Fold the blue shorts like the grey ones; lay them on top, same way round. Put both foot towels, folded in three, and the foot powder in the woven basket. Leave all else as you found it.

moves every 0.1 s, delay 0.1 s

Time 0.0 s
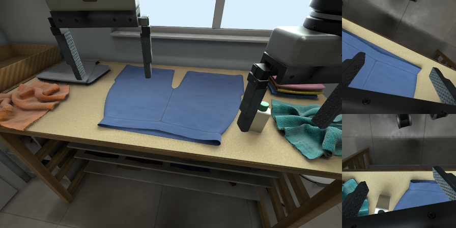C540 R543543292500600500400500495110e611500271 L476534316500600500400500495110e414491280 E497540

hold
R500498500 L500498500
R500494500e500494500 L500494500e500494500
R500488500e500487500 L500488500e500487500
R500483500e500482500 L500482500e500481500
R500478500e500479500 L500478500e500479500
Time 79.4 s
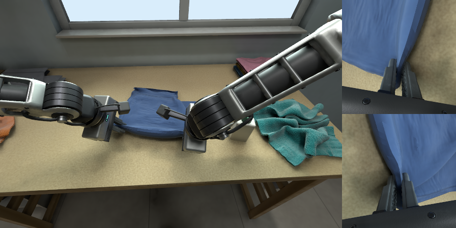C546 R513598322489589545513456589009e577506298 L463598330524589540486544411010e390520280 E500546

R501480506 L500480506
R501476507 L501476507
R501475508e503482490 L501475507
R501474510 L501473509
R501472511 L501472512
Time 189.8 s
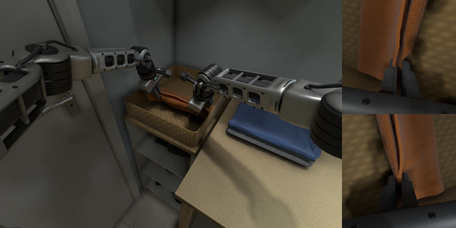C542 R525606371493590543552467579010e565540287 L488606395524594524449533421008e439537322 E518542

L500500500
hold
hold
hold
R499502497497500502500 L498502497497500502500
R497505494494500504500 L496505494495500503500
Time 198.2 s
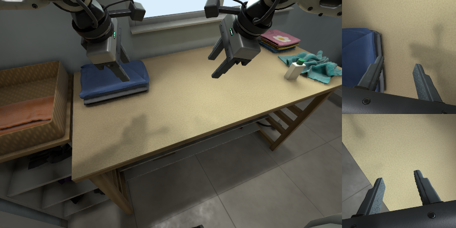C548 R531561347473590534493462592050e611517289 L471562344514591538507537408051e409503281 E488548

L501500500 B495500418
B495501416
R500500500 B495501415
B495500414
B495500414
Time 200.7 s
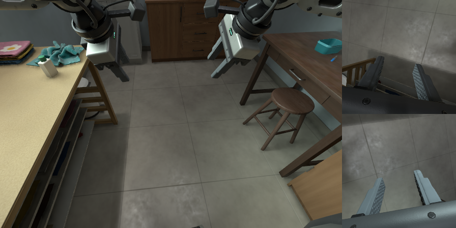C548 R531561347473590534493462592050e608517293 L471562344514591538507537408051e407503278 E488548

L499500500 B500500496
B505500500
B514500501
B523500500
R500501502 B532500500
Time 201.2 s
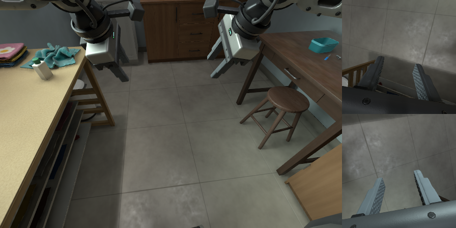C548 R531561347473590535493462592050e608517295 L470561344514591538507538408051e407503280 E488548

B540500500
B548500500
B554500500
B560500500
B564500500
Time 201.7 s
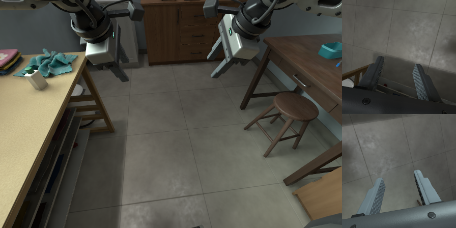C548 R531561347473590535493462592050e608517293 L470561344514591538507538408051e407503278 E488548

B567500500
B569500500
B571500500
B570500500
B569500500
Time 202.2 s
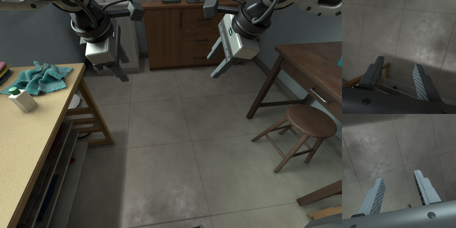C548 R531561347473590534493463592050e608517293 L470562344514591538507537408051e407503278 E488548

B566500500
B562500500
B556500500
B550500500
B544500500
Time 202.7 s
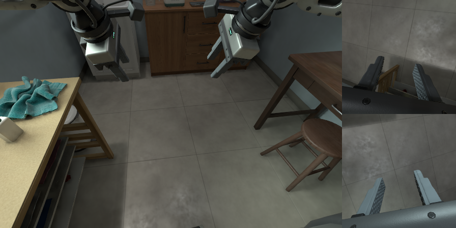C548 R531561347473590534493463592050e608517295 L470562344514591538507537407051e407503280 E488548

B536500500
B527500500
B518500500
B510500500
B504500503
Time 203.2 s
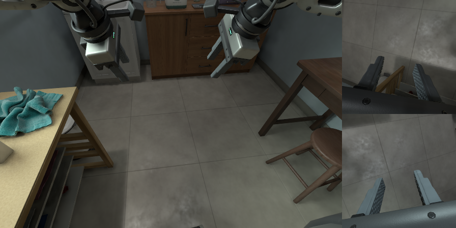C548 R531561347473590534493463592050e608517293 L470562344514591538507537407051e407503278 E488548

B504500510
B508500520
B514500531
L498501501 B519501541
R499500501 B523501549
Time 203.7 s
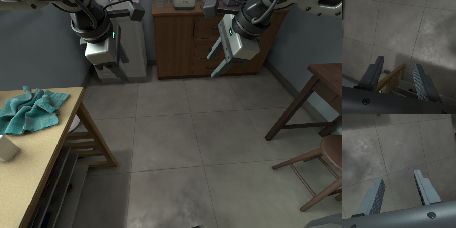C548 R531561347473590534493462592050e607517296 L470562344514591538507537408051e405503277 E488548

R498500500 B526501557
R499500500500499500500 B528502564
B531502570
R499500500 L499500499 B533502575
L499500500 B535502578
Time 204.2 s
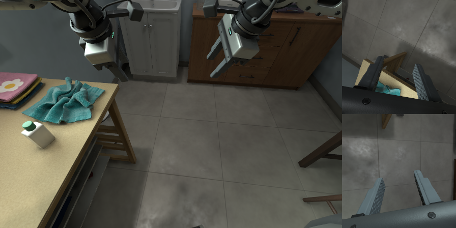C548 R530561347473590534492462592050e606517298 L470562344514591538507538408051e405503277 E488548

B536503580
R499500500 B536503581
B536503581
B535503580
B534503576
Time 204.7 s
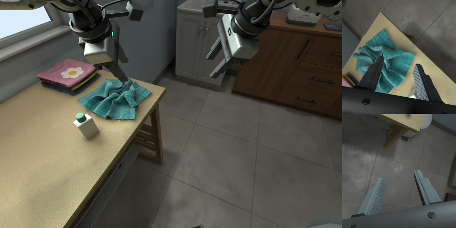C548 R530561347473590534492463592050e605517298 L470562344514591538507537408051e404503276 E488548

B531502572
B529502566
B526501559
B523501551
R501500500 L501500500 B519501543
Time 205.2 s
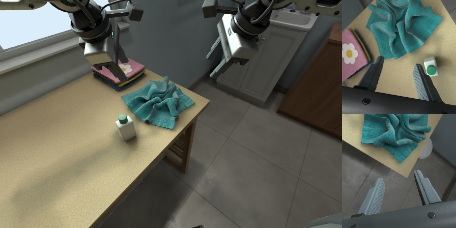C548 R530562347473590534492463592050e608516293 L470562344514591538507537408051e407503277 E488548

B515501534
R501499499 B511500524
B506500514
R502500499 L502500500
R501500499500501500500
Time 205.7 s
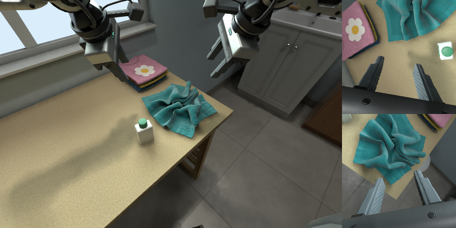C548 R531561347473590534492463592050e608517293 L470562344514591538507537407051e407503278 E488548

R501500500
R500500501500500500500
hold
hold
R503502502499498500500 L508502498499496499500
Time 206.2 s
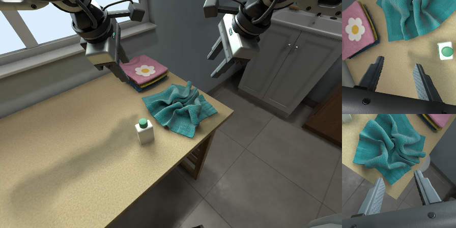C548 R531561347473590534493463592050e608517293 L470562344514591538507537408051e407503278 E488548

R506505504498497500500 L517504495498492498500
R509507506496495501500 L525505493498489497500
R510507507496494501497 L529505491497487497497
R511508508496494500500 L532506490497485497500
R512509509495494500500 L535507489497484496500
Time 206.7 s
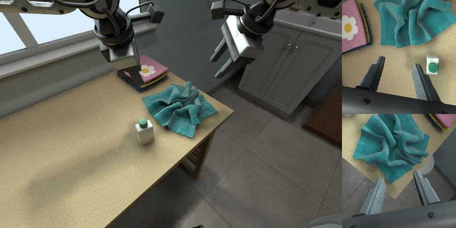C548 R535565351470592526485468594047e609519293 L483564340511592536528532410048e417501283 E488548

R512509509494493500500 L536508489496483495500
R512510508494492500500 L537509489496482495500
R512511508495492501500 L537509489496482495500
R512512508495493501500 L536510489496482495500
R510512507495493500500 L532510491497483495500e531501506
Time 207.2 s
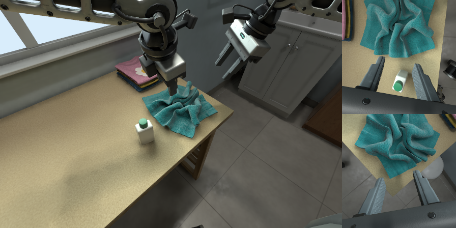C548 R542571355466593511471479593047e608522294 L505570334507594532561521424048e434501288 E488548

R508513505495493499497 L528511492497485495497e528501504
R506514503495494499500 L523512494497486495500
R504516502495495499500 L518514495497488496500
R501518500495496499500 L513517496498489496500
R500522498495496498500 L510522497498490495500
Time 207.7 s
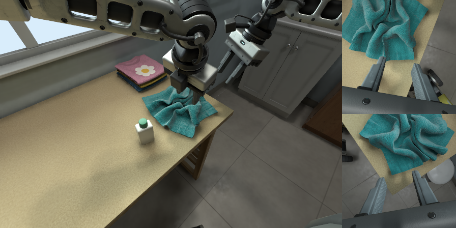C548 R545580356467594498461488591044e605525298 L515577331508595529579512440045e446504290 E488548

R498526498495495498500 L509528498498491495500
R497529498495495499500 L508533499498492495500
R497531497496496499500e491509508 L507535499498492496500
R498532497496497499500e492508506 L506535499498493496500
R498530498497497499500 L504533499499495497500
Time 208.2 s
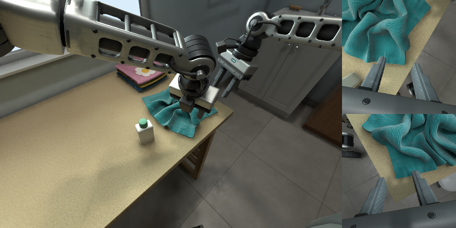C548 R544595355470594488454497589044e600529302 L519595330511596527588503452045e450513293 E488548

R499528499498498499500 L502531499499497498500
R499525500 L502527500
R500523500499500499500 L501524500500500499500
R500521500 L500521500500500499500
R500519500 L500519500
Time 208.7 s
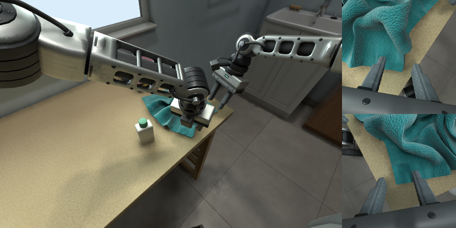C548 R543607355471595485453499588044e596534305 L519607330513596526588501453045e452522294 E488548

R500517500 L499517500e498517502
R500514500 L500514500e498518502
R500511500 L500511500
R500509500 L500509500
R500507500 L500507500
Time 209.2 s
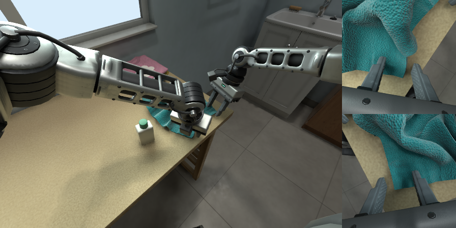C548 R543615355471595485453499588044e595538305 L519615330513596526588501453045e452529295 E488548

R500505500 L500504500
L500503500
hold
hold
R499502502500500500494 L498502501500500500494
R499501503500500500489 L497502501500500500489
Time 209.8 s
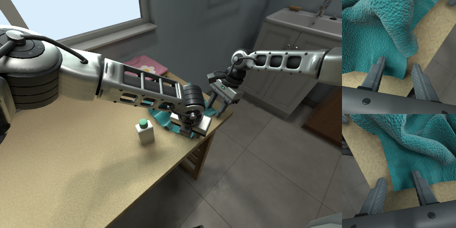C548 R543616355471595486453499588044e595539306 L519616330512596527588502453044e452530295 E488548

R499501503 L496502502
R499501503500500500493 L497502501499500500493
R498502503 L496502502500500501500
R498501503501500501496 L497502501500500501496
R498501503 L496502502500500501500
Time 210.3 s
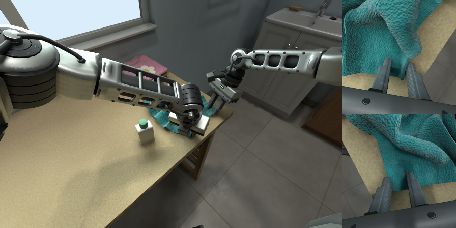C548 R542616357470595486453498588022e594539306 L518616331511595527588503453022e451530295 E488548

R498501503501500501495 L496502502500500501495
R498501503502500501500 L496502502501500502500
R498501503502500501496 L496502502501500502495e498503500
R499501503502500501500 L496502502501500503500e500504500
R498501503503500501497 L496502502501500503496
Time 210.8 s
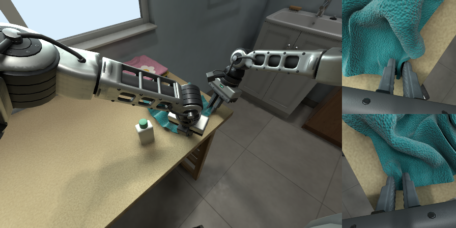C548 R542616358469594489453494588012e594539306 L516616332509595529588505453013e451530295 E488548

R498501503503500502500 L496502502502500504500
R499501503503500502497 L496502502502500504497e502503500
R499501503503500502500 Le500504500
R499501502 L497502502501499502503
hold
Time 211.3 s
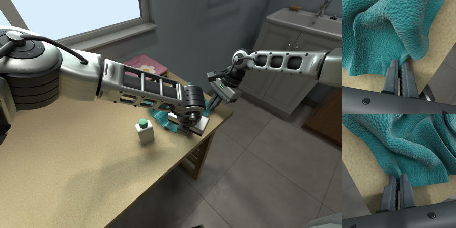C548 R541616359466594494453489587005e596539305 L516616332505595531588511453005e452530295 E488548

L498502501500500501500
L498502501500500501497
R499501501501500500497
hold
hold
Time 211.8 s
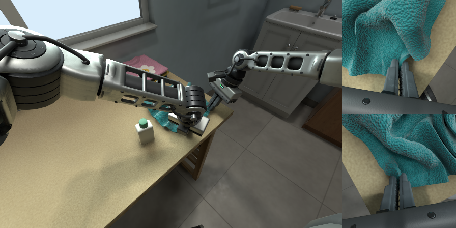C548 R541616359466594495453488587004e596539305 L515616332503595532588513454004e453530295 E488548

hold
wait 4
R500493502 L498494501499502500500
R501485503500499500500 L498485501499504500500
R502476503500498499500 L498477501499505500500
R502472502500497499500 L498472500499506500500
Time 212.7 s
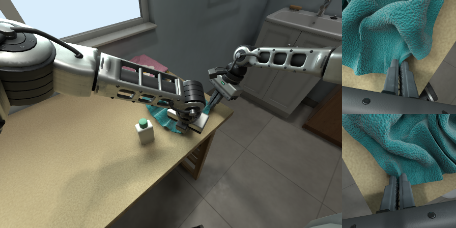C548 R541608360467594494451488586004e596537305 L514609332505595530585512448004e450527295 E488548

R502469502 L497469500499507500500
R501469502500498499500 L496468501499507501500
R500467503501497499500 L494468502500507502500
R498466504 L493466503500508502500
R497464505502498500500e498483501 L490464505500508502500
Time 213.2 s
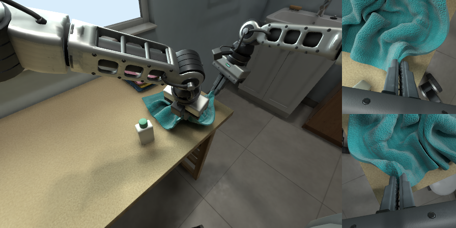C548 R542593361468595494448487584004e597530304 L512593333507595529578513438004e444517294 E488548

R495462506502498500500 L488462507501508502500
R493459507502498500500 L486460508501508502500
R493458508502498500500 L485458509501509502500
R493458509502499500500 L484457510501509501500
R493457509503499500500 L484457510501508501500
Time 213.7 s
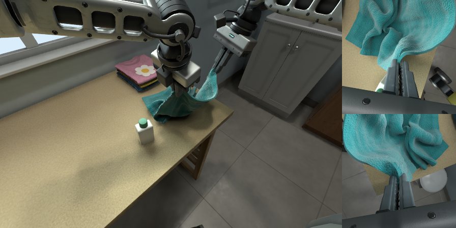C548 R538571365468595497446484582004e594521306 L504571338508595530567517427004e435507291 E488548

R493457508503499500500 L484457510501508502500
R494457507503499501500 L485458509502508502500
R495458506503500501500 L486458508502507502500
R496459505e490480499 L487459507501506501500
R497459503503501501500 L488459505502506501500
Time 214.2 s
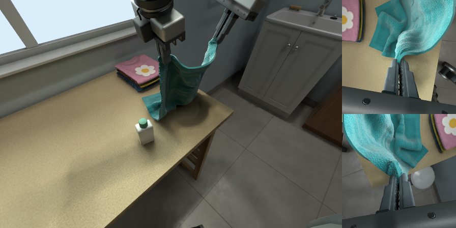C548 R536548369467595502445480581004e588512307 L497548342510595531556520420004e430500287 E488548

R497458502503501501500 L489459505502506502500
R497457500504502501500 L490457504503505502500
R496456500504503502500 L490455504503504502500
R495455499504503502500 L489454503504504502500
R495454498504504502500 L490454503505504502500
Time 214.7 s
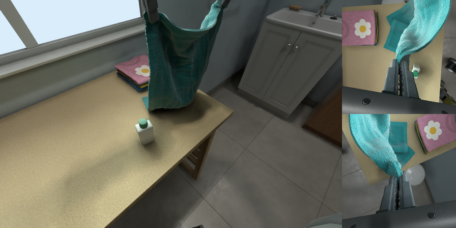C548 R534525369465593509449473582004e584502306 L491525344510593535548526416004e430492282 E488548

R495455498505504503500 L490455504505504503500
R494456498505504503500 L491457503505504503500
R494459498504505503500 L492459503505503503500
R494461498504505503500 L492461503504503502500
R495464498504504502500 L492464502504503502500
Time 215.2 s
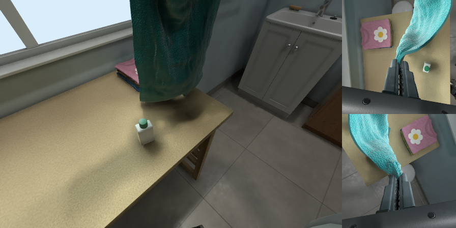C548 R531502368462590519458464583004e577493303 L486502346509590542541535416004e435484278 E488548

R496468498504503502500 L494469502504502502500
R496474499503503502500 L494474502503502502500
R497480500502503502500 L496480502502502502500
R498489500 L498489501502501501500
R500496500501500500500 L499496500
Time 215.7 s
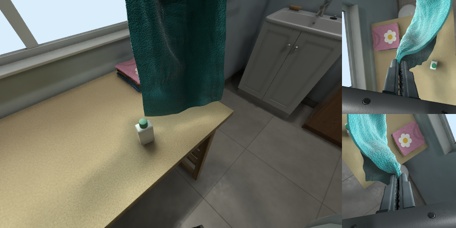C548 R529489367460588525463460584004e570487301 L483490347508588546537540416004e440480275 E488548

hold
hold
R500500500
hold
hold
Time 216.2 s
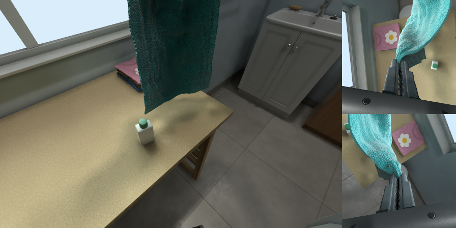C548 R529489367460588525462459583004e570486301 L483489347508588547537541417004e440480275 E488548

E500488
E500463
E500433
E500415
E500418
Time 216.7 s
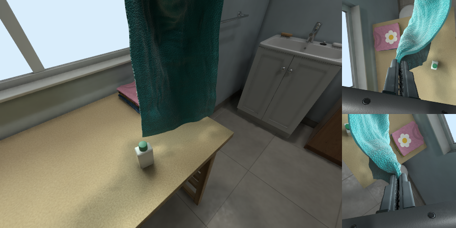C536 R529494365460588525462459583004e570491299 L483494345507588546537541417004e440485273 E488535

E500443
hold
hold
hold
hold
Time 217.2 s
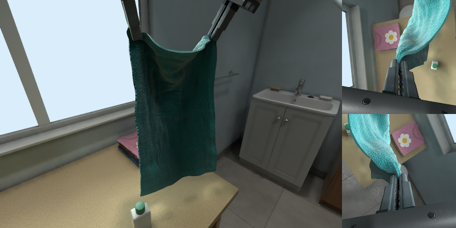C524 R529499364460588525462459583004e570496298 L483499344507588546537541417004e440489272 E488524

hold
hold
hold
hold
hold
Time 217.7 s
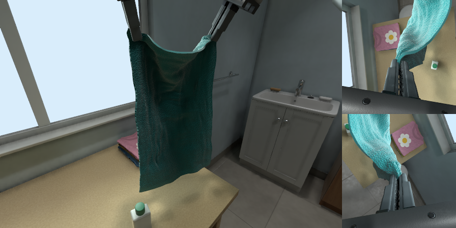C524 R529499364460588525462459583004e570496298 L483499344507588546537541417004e440489272 E488524

hold
hold
hold
hold
hold
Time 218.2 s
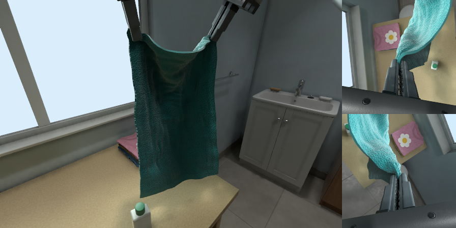C524 R529499364460588525462459583004e570496298 L483499344507588546537541417004e440489272 E488524

hold
hold
hold
hold
hold
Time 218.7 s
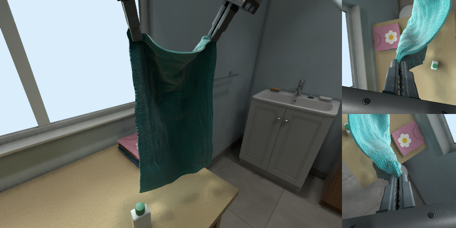C524 R529499364460588525462459583004e570496298 L483499344507588546537541417004e440489272 E488524

hold
hold
hold
hold
hold
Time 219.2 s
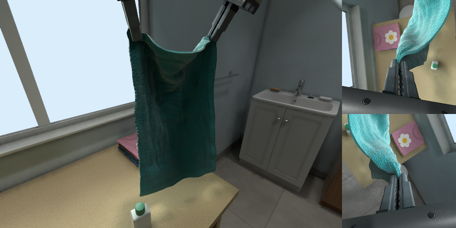C524 R529499364460588525462459583004e570496298 L483499344507588546537541417004e440489272 E488524

hold
hold
hold
hold
hold
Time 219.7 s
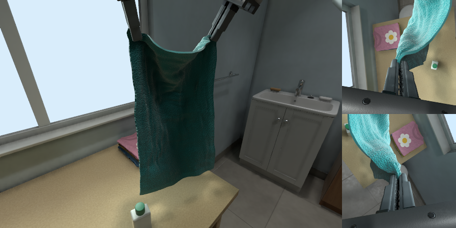C524 R529499364460588525462459583004e570496298 L483499344507588546537541417004e440489272 E488524

hold
hold
hold
hold
hold
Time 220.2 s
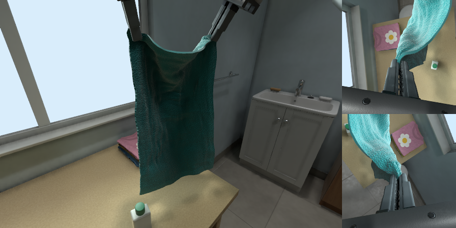C524 R529499364460588525462459583004e570496298 L483499344507588546537541417004e440489272 E488524

hold
hold
hold
hold
hold
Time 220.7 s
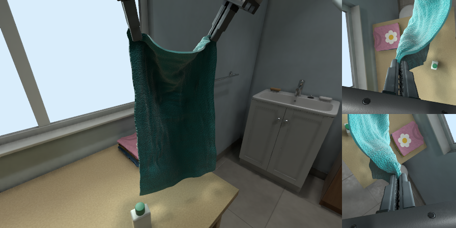C524 R529499364460588525462459583004e570496298 L483499344507588546537541417004e440489272 E488524

R500495500e500493498 L500495500e501493498
R500487500e500485498 L500487500e501485498
R500478500e498479499 L500478500e503479499
R500474500e495476500 L500475500e504478500
R500475500e495477500 L500476500e503478500
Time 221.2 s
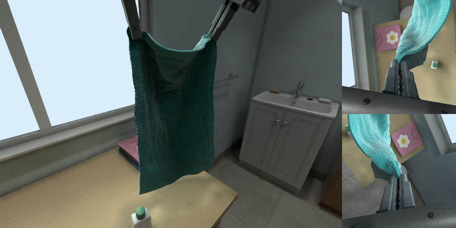C524 R529497364460588525462459583004e568495298 L483497344507588546537541417004e441489271 E488524

R500478500e498479500 L500478500e501479500
R500484500e506482500 L500483500e496480501
R500492501e510489501 L500492500e494487501
hold
hold
